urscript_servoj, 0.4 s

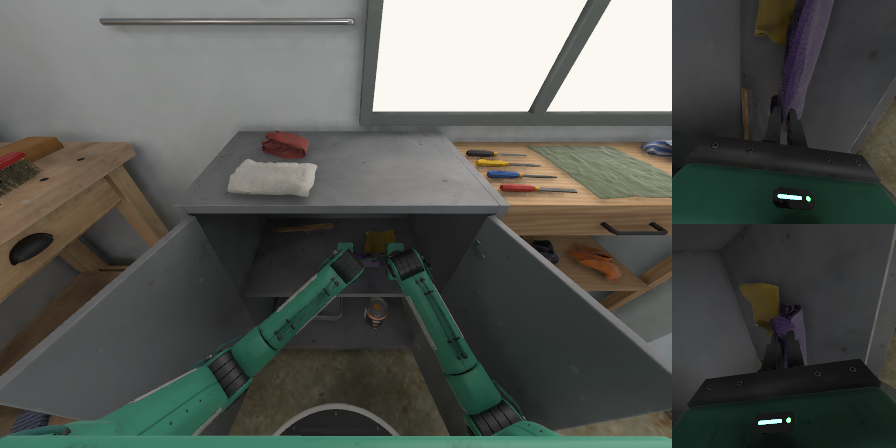R joints 15 12 -21 106 0 -75 -66, 644 -183 577, 69 0 -72, -72 -1 -69, 9. L joints 28 2 -48 93 -11 -80 -41, 644 -29 582, 71 -1 -71, -71 0 -71, 10. Torso joints 405. Base. Head 0 42. Camera 137 -1 1203, 74 0 -67, 0 -100 0
servoj([0.2558, 0.2111, -0.3691, 1.8587, -0.0077, -1.3128, -1.1518]) # right
rq_move(233) # right
servoj([0.4916, 0.0305, -0.8315, 1.6298, -0.1948, -1.3977, -0.7238]) # left
rq_move(233) # left
set_torso([0.405])
set_base([0.000, 0.000, 0.0000])
set_head([0.0008, 0.7344])

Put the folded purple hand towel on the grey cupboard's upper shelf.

servoj([0.2385, 0.2147, -0.3717, 1.8482, -0.0128, -1.2938, -1.1462]) # right
rq_move(238) # right
servoj([0.4786, 0.0373, -0.8311, 1.6217, -0.1868, -1.3887, -0.7225]) # left
rq_move(238) # left
set_head([0.0008, 0.7359])
